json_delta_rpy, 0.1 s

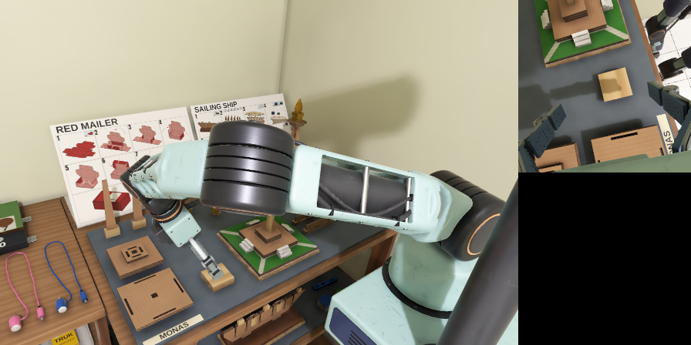R 436 216 79, 0 -44 -90, -100 0 0, 138. Base. Camera -141 525 674, 69 -55 -48, -59 -81 8

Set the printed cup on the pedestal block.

{"arm": {"position": {"x": -2.6, "y": 26.4, "z": -1.4}}}
